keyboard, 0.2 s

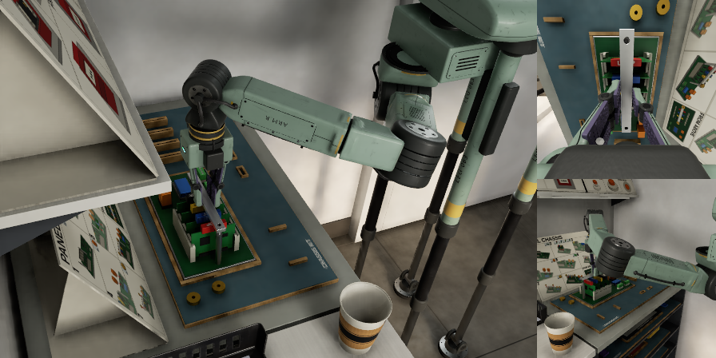R -59 792 882, 0 100 0, -91 0 -41, 17. Base. Camera 932, 5 64 76, 100 -8 0

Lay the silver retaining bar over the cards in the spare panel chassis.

> d1 f5 x17
